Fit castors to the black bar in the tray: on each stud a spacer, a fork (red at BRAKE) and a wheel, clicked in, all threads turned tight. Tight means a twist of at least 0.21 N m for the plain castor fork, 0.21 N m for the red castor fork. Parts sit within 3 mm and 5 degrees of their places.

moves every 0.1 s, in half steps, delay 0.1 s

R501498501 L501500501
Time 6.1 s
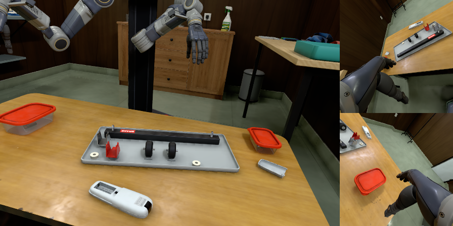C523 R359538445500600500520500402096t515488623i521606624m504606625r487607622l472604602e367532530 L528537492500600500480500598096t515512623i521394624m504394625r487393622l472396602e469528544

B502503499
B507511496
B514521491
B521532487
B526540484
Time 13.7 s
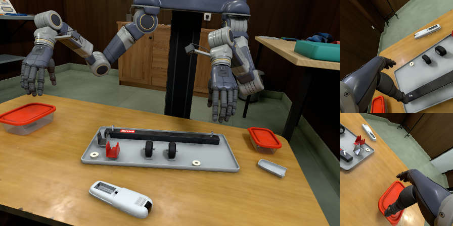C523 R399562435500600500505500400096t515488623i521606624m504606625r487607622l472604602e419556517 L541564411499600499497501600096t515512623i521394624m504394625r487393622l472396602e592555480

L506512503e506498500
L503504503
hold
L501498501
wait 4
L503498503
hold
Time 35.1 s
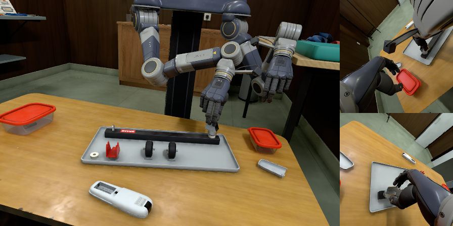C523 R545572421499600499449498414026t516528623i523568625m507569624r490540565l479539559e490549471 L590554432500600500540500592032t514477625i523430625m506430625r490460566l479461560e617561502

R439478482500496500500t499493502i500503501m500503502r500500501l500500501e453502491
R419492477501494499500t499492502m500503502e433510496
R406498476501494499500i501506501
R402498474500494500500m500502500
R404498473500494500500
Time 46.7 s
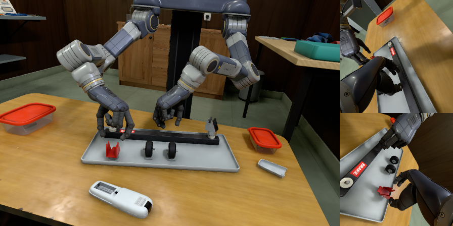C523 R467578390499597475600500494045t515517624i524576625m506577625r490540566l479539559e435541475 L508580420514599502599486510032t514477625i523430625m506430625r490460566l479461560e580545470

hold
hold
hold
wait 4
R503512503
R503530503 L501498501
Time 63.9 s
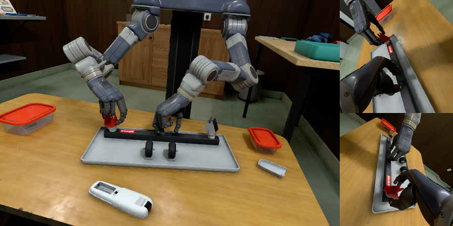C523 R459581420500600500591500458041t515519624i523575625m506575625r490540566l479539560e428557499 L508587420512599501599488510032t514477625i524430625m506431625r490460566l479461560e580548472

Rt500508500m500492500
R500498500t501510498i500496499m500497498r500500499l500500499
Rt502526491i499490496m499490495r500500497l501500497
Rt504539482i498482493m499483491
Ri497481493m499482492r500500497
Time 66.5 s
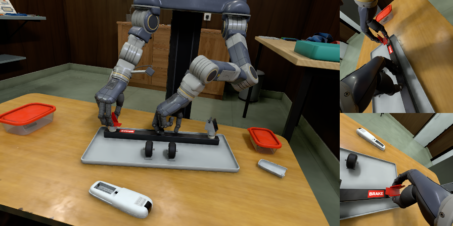C523 R460582420500600499453499412024t508528623i524564625m510569625r490543556l478542551e446571506 L508587420512599501599488510033t515477625i524430626m506429625r490460566l479461560e580548472

Rt500499500i500501500m500501500 L506498503t500519500i500468498m500481500
Rt500498500i500502500m501502500 L504472501500496497500i500467497m500484500e506484489
Rt501498500i500503500m501503500 L508444497500492497500i500475496
Rt501497500i500504500m500504500 L523424488499478501500i500501500
Rt504492500i500507500m498506500r500498504l500498504 L538426478497464506500i500512502
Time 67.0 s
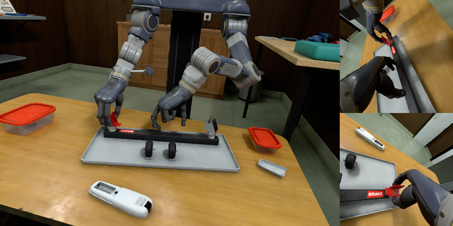C523 R459581420500600499452500412031t507524624i524567625m510573626r490543556l478542551e446571505 L510577419512599503598487518078t515496625i524396623m506410625r490460566l479461560e583545470

R501492501t506494500m497503499r500499504l500499503 L549448470499452507500i500514502
R501480501t506501500i499501500m497496499r500498507l501498506 L555472467497444509500i500508501
R501454501m498494500 L558488467496440507500
R501434501r500500504l500500503 L558496467494442509500
R501436501t501502500r500500502l500500502 L552500470493448507500i500501500
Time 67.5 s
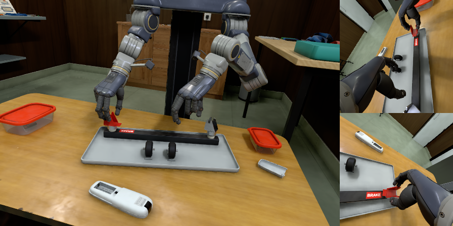C523 R459572419500600499452499412033t514522624i524570625m507571625r490540563l478540557e444567500 L525569410503600503577496564072t515496625i524410625m506410625r490460566l479461560e592549475

R504450501501496501500r500500502l500500502 L545500474494454506500
R510472501501482501500l501499502 L530498484497468503500
R518492501501468499500r500500502 L515500493499484501500
R530500501503452497500e486496506 L506500497499494499500
R541500501504438499500
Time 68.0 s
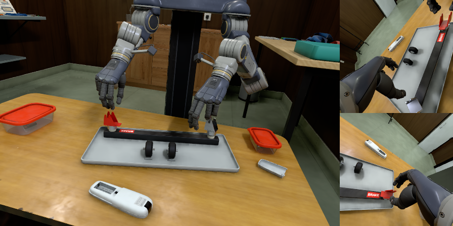C523 R464566420500600501474501403032t514523624i524570625m507570625r490540566l479539559e441564496 L532569406500600500558500582071t515496625i524410625m506410625r490460566l479461560e594552478

R545498502506434500500 L500498503
R545498502506432500500
R545498500506430500500
R545500500503432500500
R545500502503432500500
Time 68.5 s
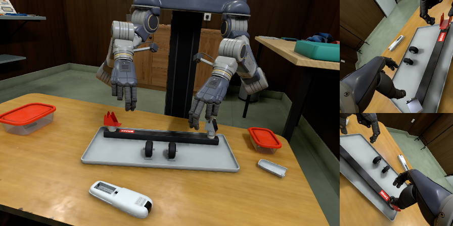C523 R476566420497600506537506407032t514523624i524570625m507570625r490541566l479539559e438561493 L532569406500600500558500582071t515496625i524410625m506410625r490460566l479461560e594552478

R547502504504432501500e491474472
R545514502504432504500
R545530502503430503500
R547554501503430503500
R545574502501432504500
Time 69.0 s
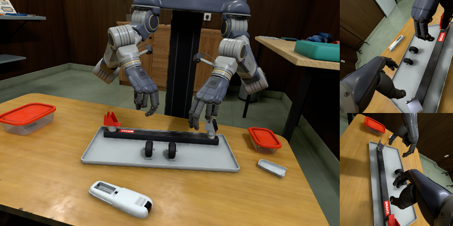C523 R488573420490599506586511450032t514523624i524570625m507570625r490541566l479539559e438556487 L532569406500600500558500582071t515496625i524410625m506410625r490460566l479461560e594552478

R544580504501436504500
R538574504500444503500
R525550503499462501500
R511526503499480501500
R503516503
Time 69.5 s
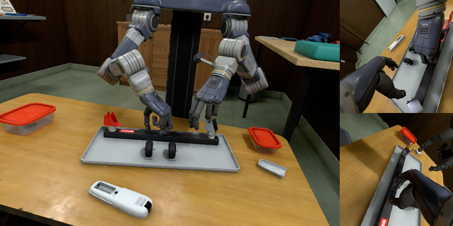C523 R497587420487599500599513491029t514523624i523566624m506567624r490541566l479539559e443556483 L532569406500600500558500582071t515496625i524410625m506410625r490460566l479461560e594552478

R500514503501498501500i501505502
R497514503m500505502
Ri502508503m500506502
Ri502509503 L500502500
Ri502510503m500507502 L499514501e506502503
Ri502511503 L499526501
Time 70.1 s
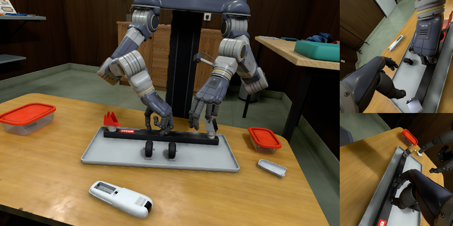C523 R497587420488599500599512492028t514523624i523565624m506568624r490541566l479539559e443556483 L532570406500600500558500582071t515496625i524410625m506410625r490460566l479461560e594552478

Ri502512503m500506503 L501526507
Ri502513503m500506503 L502520513
Ri502514502 L500512520
Ri502515502 L500506525
Ri502515502 L505502535
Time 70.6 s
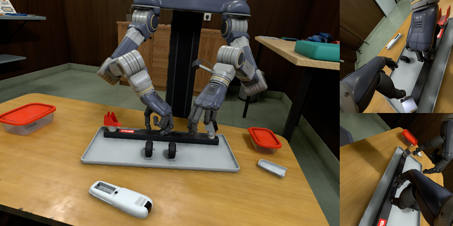C523 R497587420488599500599512492030t514523624i523566625m506570625r490541566l479539559e443556483 L532575409500600500558500582070t514495625i524410625m506410625r490460566l479461560e595556482

Ri502515502 L513502541
Ri502516502 L527500535t501502499
Ri502517502 L538500524
L544500507t501504499
Ri502517501m500505502 L544500490t499504500
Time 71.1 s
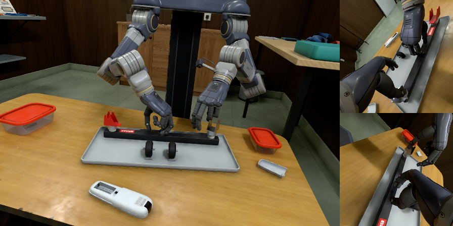C523 R496587420488599500599512492031t514523624i523567625m506570625r490541566l479539559e443556483 L538575418500600500558500582070t517495624i524410625m506410625r490460566l479461560e599561489

Ri502517501 L538500473
Ri502517501 L525500460t497502500
Ri502516502 L507500456t497499500
L488500458t497497500
L471500466t498495500
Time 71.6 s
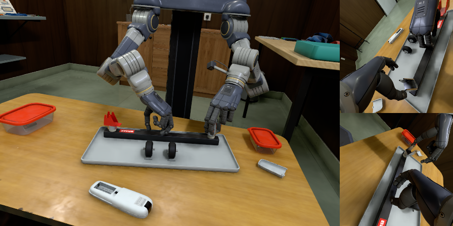C523 R496587420488599500599512492032t514523624i524570625m506570625r490541566l479539559e443556483 L544576409500600501558499582076t515501624i524410625m506410625r490460566l479461560e600557485

Ri502515502 L459500476t499495501
L455500495t501494501e484488482
L458498512
Rm501504502 L466500529t503497500
L478502540t504499500
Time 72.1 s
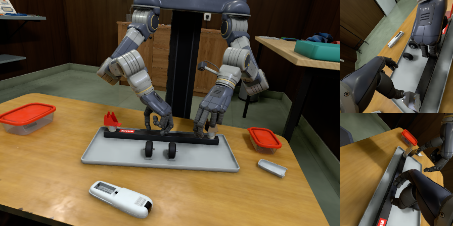C523 R496587420488599500599512492032t514523624i524571625m506570625r490541566l479539559e443556483 L534575406500600500558500582070t511495624i524410625m506410625r490460566l479461560e596555481

L493502544t505499500
Ri501514502 L510502544t506500500
L530500535t504502500
L541500521t502504500
L544502504t499505500
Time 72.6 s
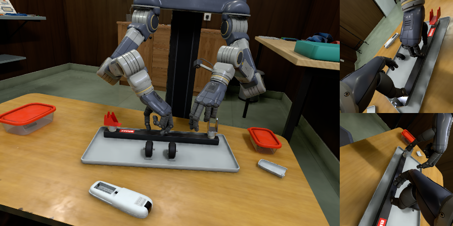C523 R496587420488599500599512492033t514523624i524571626m506571626r490541566l479539559e443556483 L535575416500600500558500582067t518492624i524410625m506410625r490460566l479461560e598560487

L544500487
Rm500503501 L536500471t496503500
L525500460t495502500
Ri501514502 L505500455t494500500
L487500456t495498500
